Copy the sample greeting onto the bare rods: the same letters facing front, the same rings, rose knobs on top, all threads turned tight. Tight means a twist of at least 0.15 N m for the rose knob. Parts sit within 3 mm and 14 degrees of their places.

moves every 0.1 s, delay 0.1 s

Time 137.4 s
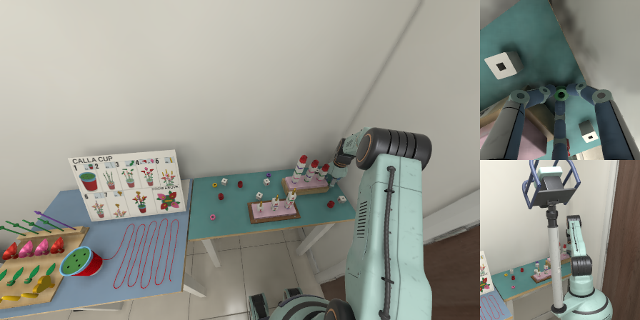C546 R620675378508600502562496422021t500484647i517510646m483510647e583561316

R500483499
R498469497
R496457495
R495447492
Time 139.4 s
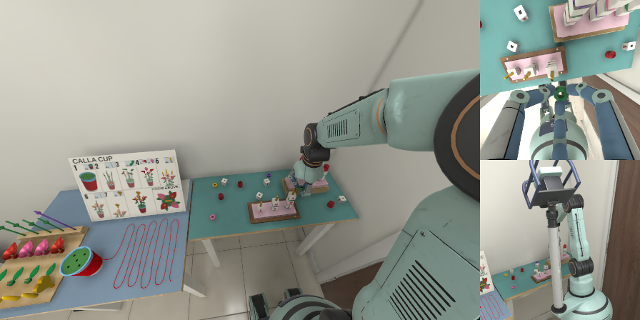C546 R555628336507600504585496448021t500483647i517510646m483509647e549511266

R443525495500492501500
R448528502500492501500
R454530507500493501500
R469525509500496501500
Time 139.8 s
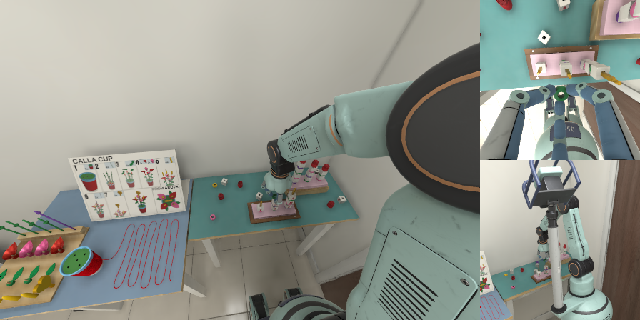C546 R531638334506600505591496459021t500483647i517510646m483509647e543514273

R484518508500498501500
R494511504
hold
hold
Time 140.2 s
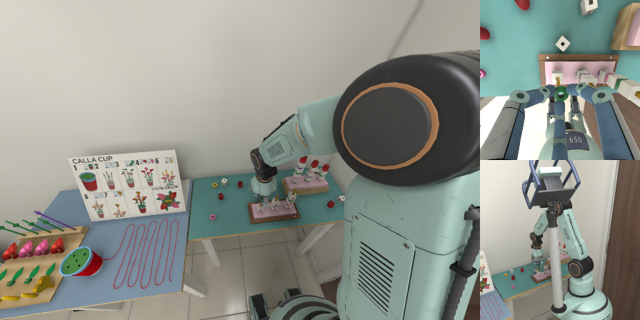C546 R522646337506600505593496462021t500483647i517510646m483509647e538518280

hold
hold
R499504500
R498508500
R498511500
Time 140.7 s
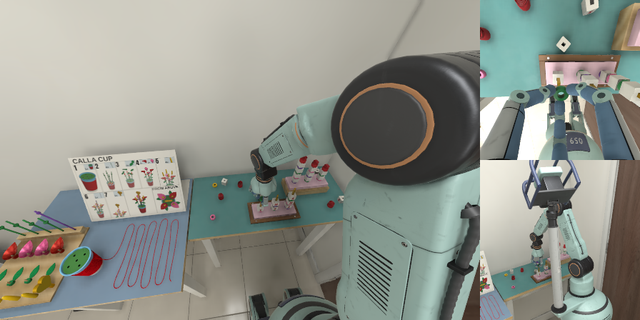C546 R522647337505600505593497462021t500483647i517510646m483509647e538519281

R499512500
R500518500
R500523500
R500522500i494497498m507497497
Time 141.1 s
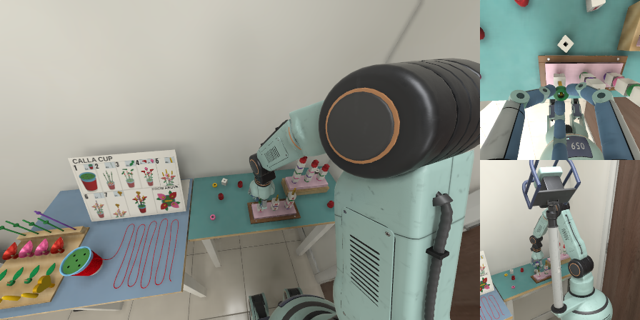C546 R521653337505600505593497462021t500483647i517510646m483509647e536521285

R500517500t500504498i495498498m505498498
R500509500t500501499i498499499m502499499
Rt500499500i501500500m499500500
R500500500t500497500i503501500m497501500
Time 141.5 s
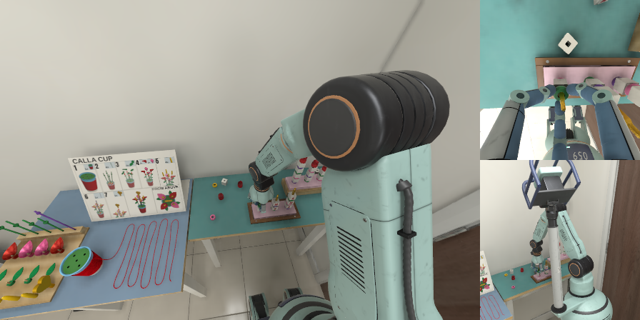C546 R521660337505600505593497462022t500483647i517511646m483510647e534525290

Rt500495500i504502500m496502500
Rt500492500i506503500m495503500
Rt500494500i503501500m497502500
Ri501500500
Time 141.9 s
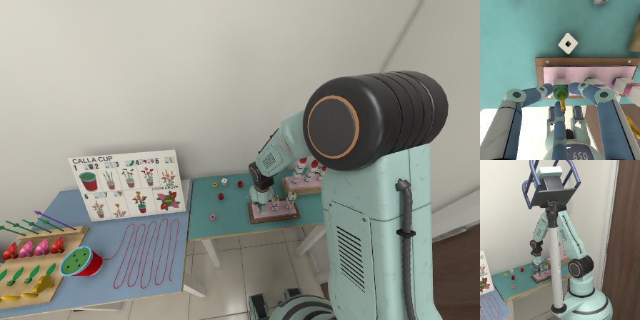C546 R521660337505600505593497462031t500478647i521512646m479512647e534525290

hold
Ri499500500
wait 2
R500491500
R501479500t500499500i501500500m499501500
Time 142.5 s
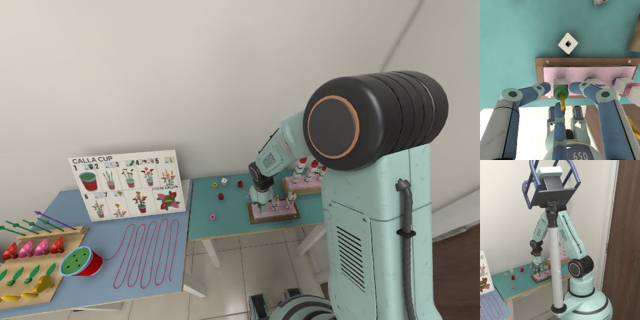C546 R521660337505600505593497462035t500474647i522513646m478512647e534525290

R502463500500499500500
R504450503500496500500t500498500i502501500m498501500
R511447508499488500500
R520450513499480499500
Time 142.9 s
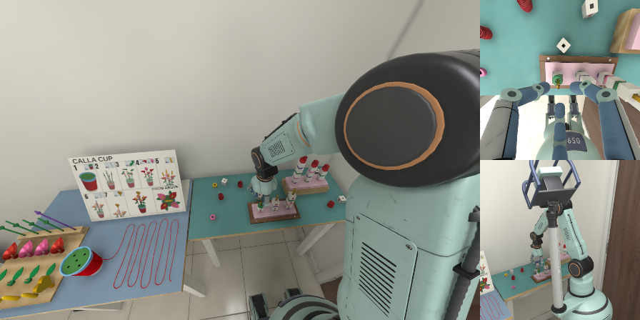C546 R522645337505600506594497465037t500473647i523513646m477513647e538518280

R527457518499474499500
R531464520498469499500
R533471522499466499500
R535475524499464499500
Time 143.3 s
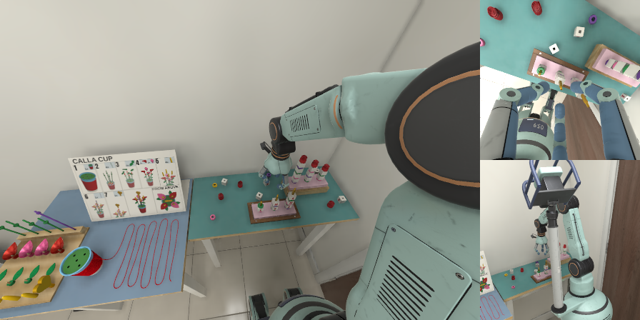C546 R535624346504600506600496508040t500472647i524514646m476514647e544513272

R536480524499463498500
R537483525500462498500
R537487525500461498500
R537490525500461498500
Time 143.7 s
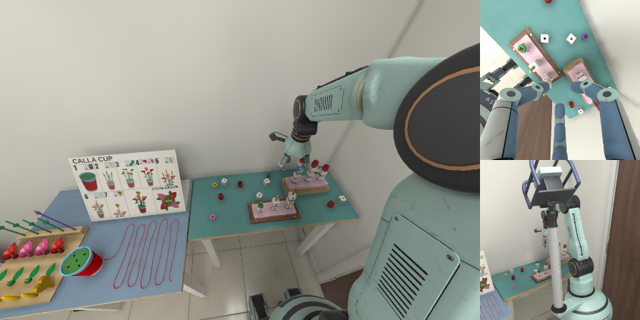C546 R551615356502600507580494560040t500472647i524514646m476514647e548514274

R537493525501461498500
R538496525501460498500
R538500525501461498500
R538503525501461497500
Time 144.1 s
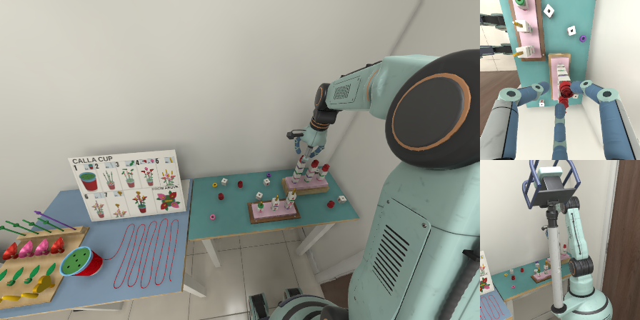C546 R567612367500600508533492594040t500472647i524514646m476514647e553518282

R537506525501461497500
R536510524501462497500
R536515524502462497500
R536520524502462497500
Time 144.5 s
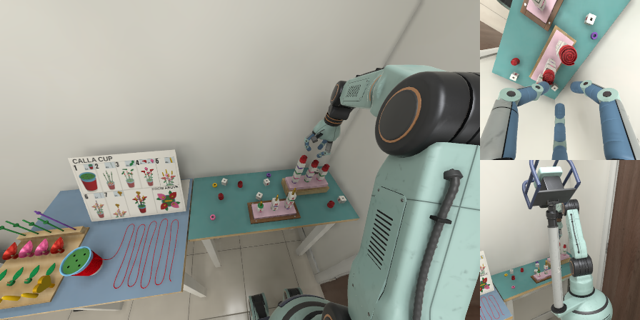C546 R583615378499600509476491597040t500472647i524514646m476514647e560525292

R535526523502463497500
R533531522502465497500
R530536521502469498500
R527543519502472498500
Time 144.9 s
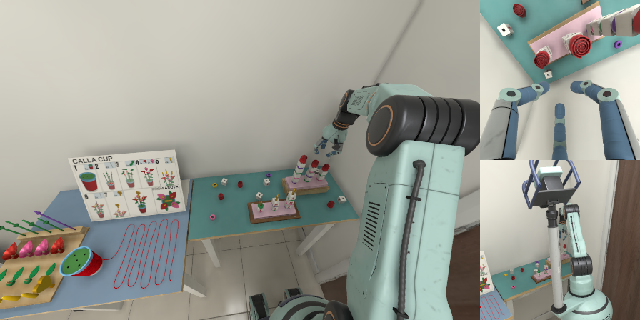C546 R598627388497599510430491570040t500472647i524514646m476514647e569537303

R523551516502476498500
R519556512502480498500
R512555509502486498500
R507554506501491499500
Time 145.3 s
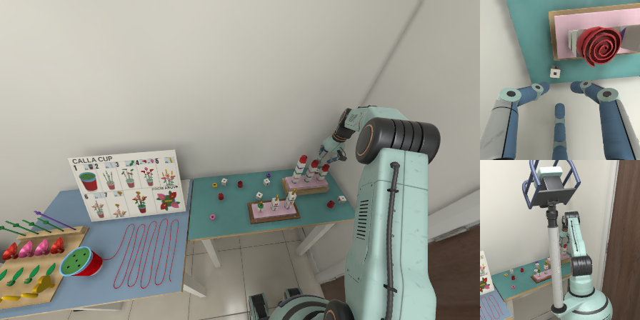C546 R608649394496599511410492543040t500472647i524514646m476514647e577553313

R503542503501496499500
R501528500
R500514499
R500504500
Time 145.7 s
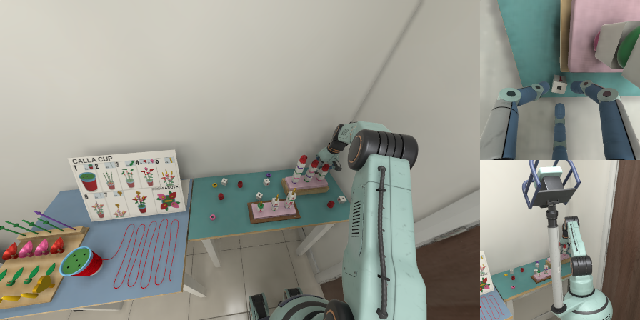C546 R609665396496599511408492538040t500472647i524514646m476514647e580564318

R499501500500499500500
hold
R500500500500500500500
hold
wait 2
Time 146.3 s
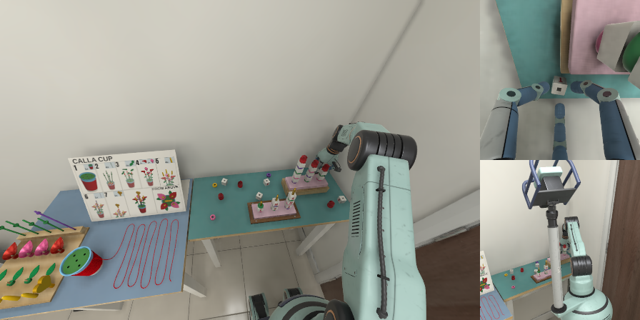C546 R609666396497599512407492537040t500472647i524514646m476514647e580564318

R499506501
R499512502
R499515501
R499515501
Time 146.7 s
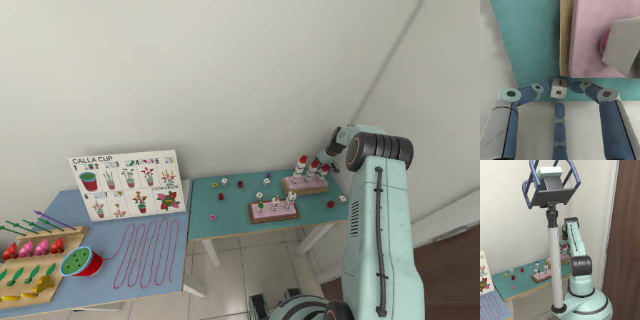C546 R609669396496599511407492537040t500472647i524514646m476514647e580566319

R500510500
hold
hold
Rt500506500i495497500m506497500
Rt500512500i490494500m511494500
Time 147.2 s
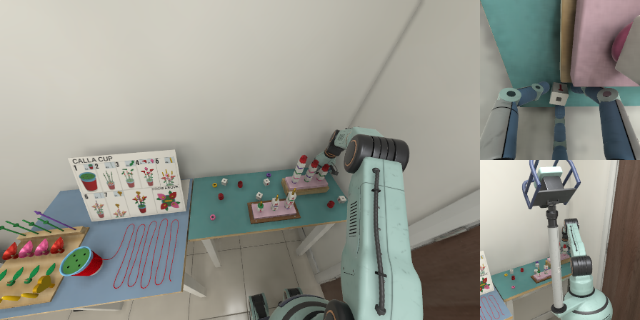C546 R609673396496599512407492537040t500472647i524514646m476514647e580569320

Rt500512500i490494500m511494500
Rt500506499i494497499m505497499
Rt500503497i495497496m505497496
Rt500504496i493496495m507496495
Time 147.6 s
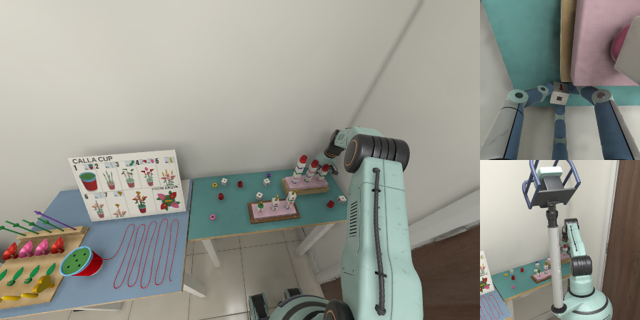C546 R609672396497599512407492537027t500480648i520511648m481511649e580569320

Ri494496496
Ri494497497m506497497
hold
hold
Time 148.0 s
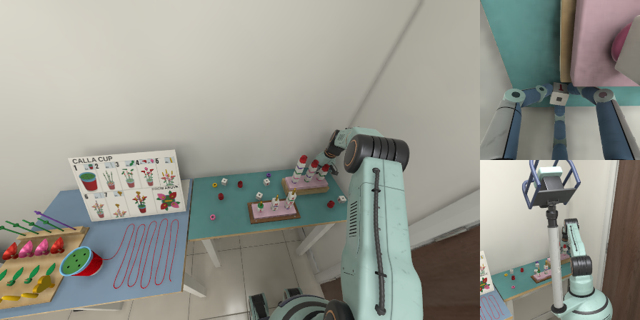C546 R609673396496599512407492537027t500479646i520511646m482510647e580569320

R500490500
R499479500
R498464499
R496454497
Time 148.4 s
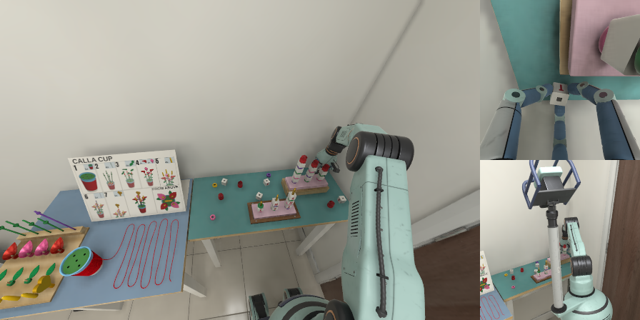C546 R609666396496599512407492537027t500479646i519511646m481510646e580566319

R492445494499499500500
R488441492
R483442489500499500500
R478444485500498500500
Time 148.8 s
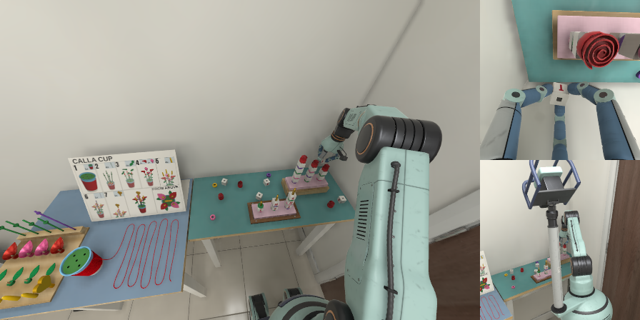C546 R605646394497599511407493536027t500479646i519511646m481510646e576552313

R473448481499498500500
R469450479499498500500
R464455476499497500500
R461459473499497500500
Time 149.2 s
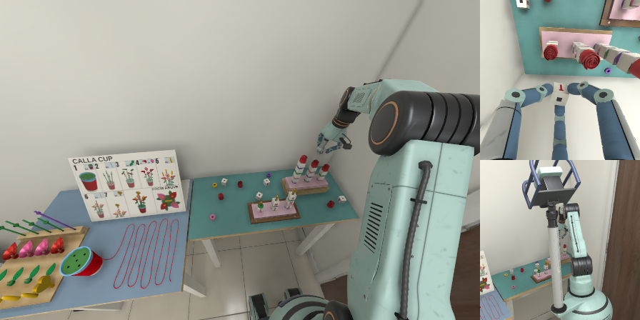C546 R592620385497599512406493533027t500479646i519511646m481510646e568534301

R458465471499497500500
R455470469500496501500
R453477468500496501500
R450482466499497500500
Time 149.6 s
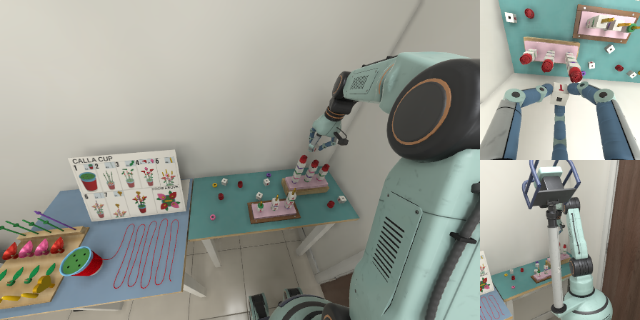C546 R573605372496599512404493528027t500479646i519511646m481510646e558521286

R449489465499496500500
R449496465499496501500
R449504465499496501500t500504499i494496498m507498498
R449511465499496501500
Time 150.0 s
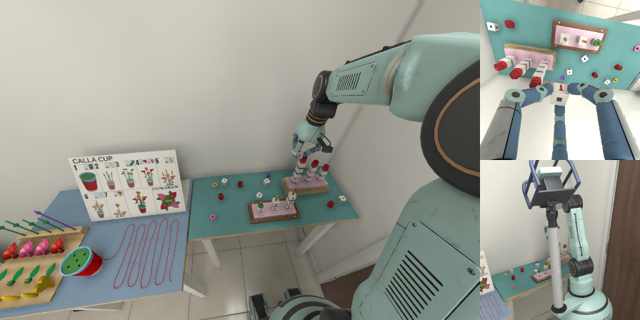C546 R551602356496599511403493523027t500479646i519511646m481510646e550512270

R451520467499496500500
R454529469499497500500
R461539474500497501500
R468547478500497501500
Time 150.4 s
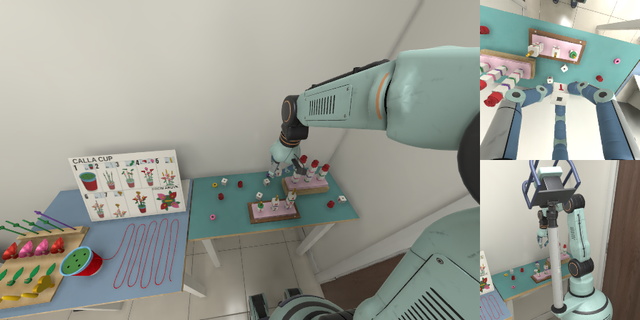C546 R531612342496599511402494518028t500479646i520511647m482511647e547509261

R477551484
R486549490
R493539495
R498525498500499501500
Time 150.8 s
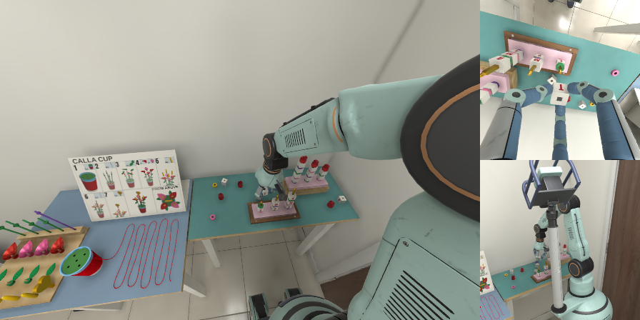C546 R522633336495599510402494516028t500479646i520511647m482511647e544512267

R499512499
R500504500i493497497m505497497
hold
hold
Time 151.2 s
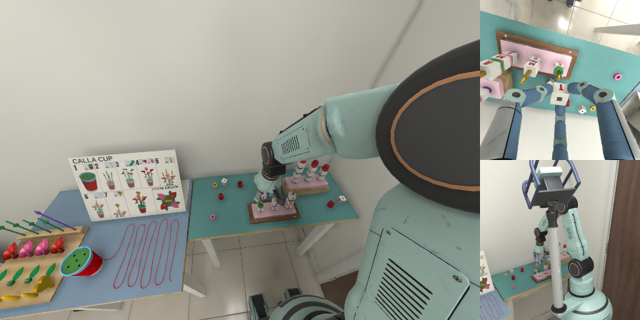C546 R522638336494599510401493515027t500479646i520511646m482511646e542513272

hold
hold
hold
R500508500499501500500
R501516501498502499500
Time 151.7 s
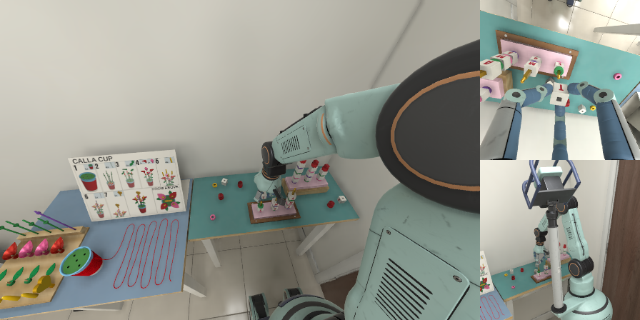C546 R522638336494599510401493515027t500479646i520511646m481511646e542513272

R501520501
R500519500
R500516499
R500512500
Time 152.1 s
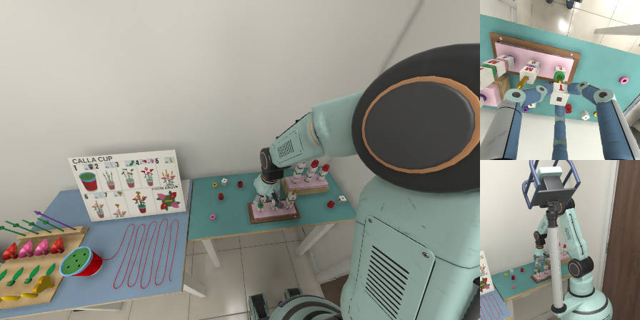C546 R522644336496600508402494517027t500479646i520511646m481511646e541516278

R500514500
R500517500
R500517500
R500514500t500503499i495497498m504498499
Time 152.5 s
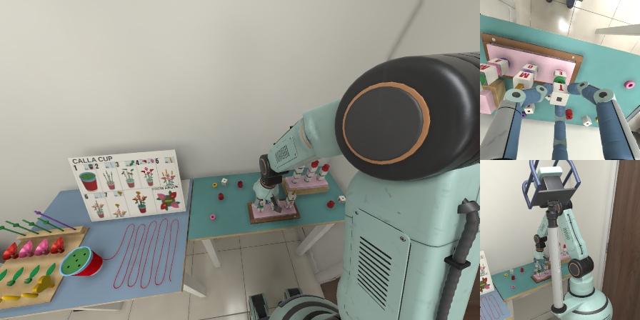C546 R522652336496600509402494517027t500479646i520511646m481511646e539519283

R500508500t500501500i498499500m501499500
Rt500499500i501501500m499501500
Rt500497500i503502500m498502500
Rt500495500i504502500m496503500
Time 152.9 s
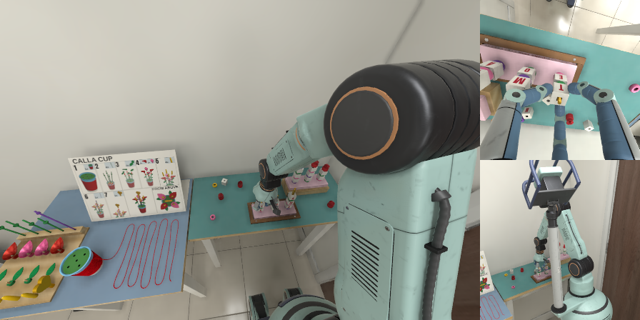C546 R522656336496600509402494517029t500478647i520511647m480511647e538521285

Rt500494500i505503500m495503500
Ri502501500m497502500
hold
hold
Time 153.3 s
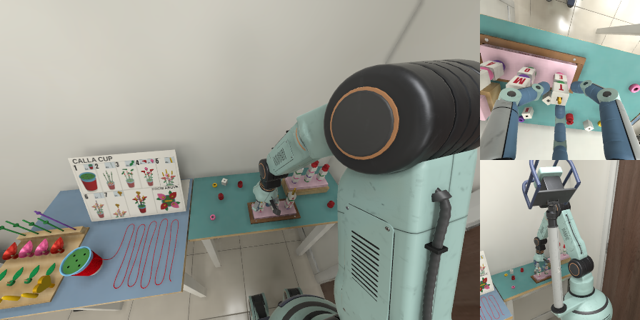C546 R522656336496600509402494517040t500472647i525514647m476514647e538521285

hold
R500490500
R500481500t500501500
R496478499
R489480499i499500500m501499500
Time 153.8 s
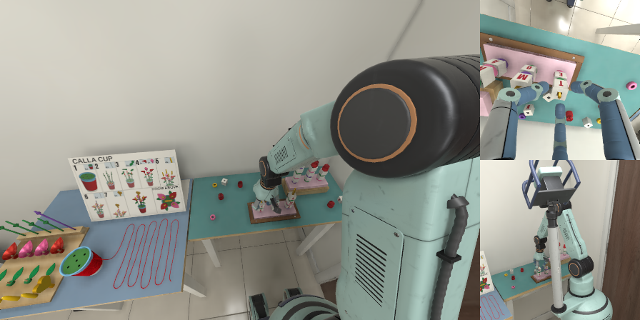C546 R522651336495600509402494517040t500472647i524514647m476514647e539519282

R473489498499500500500t500504498i495497498m505497498
R457499495498500499500t500501500i499500500m500499500
R445509493497500499500t500503499i496498499m503498499
R438516493497500499500t500499501i501501501m498501501
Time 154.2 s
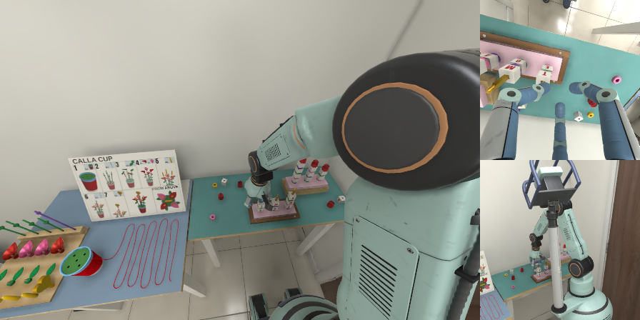C546 R511647335496600507402495517034t500474646i522512646m479513646e536518280

R438520494497500499500m499501501
R439523493497500499500
R442526493
R449527494498500500500
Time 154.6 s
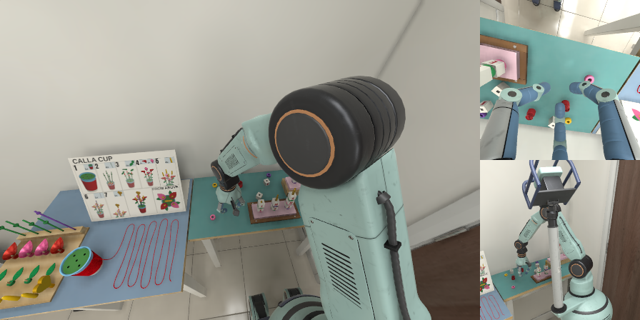C546 R485655332499600503402498518036t500474647i522513646m477513647e521526286

R464523496
R479518498
R491509499500500501500
R498503499
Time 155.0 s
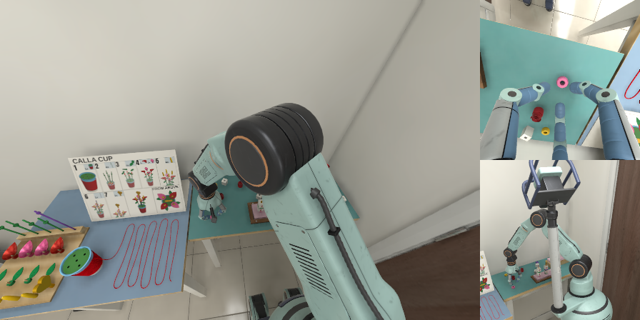C546 R468664330500600501402499518037t500474647i522513647m477513647e509536291

hold
hold
hold
R500510500
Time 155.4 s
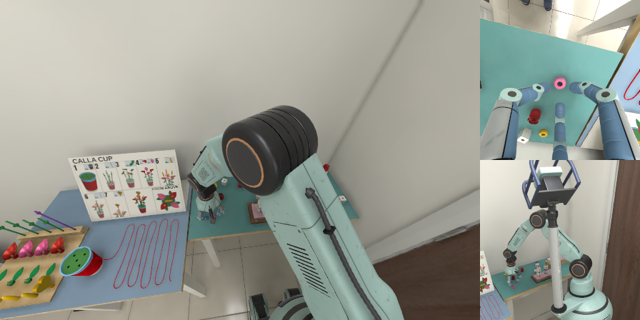C546 R468665330499600501402499518037t500474647i522513647m477513647e508537291

R500519500499500500500
R500523501
R500521501
R500513500
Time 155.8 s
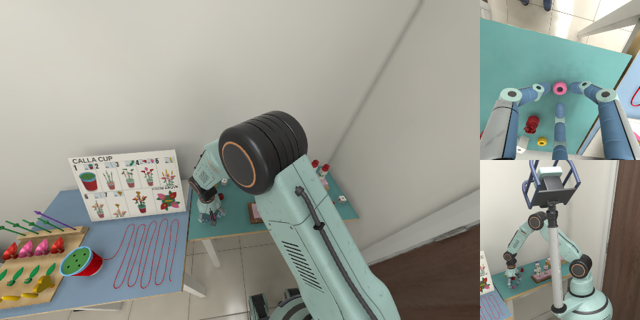C546 R468672330499600500402499518037t500474647i522513647m477513647e506541294

hold
hold
R500500500t500506500i495497500m505497500
Rt500512500i490494500m511494500
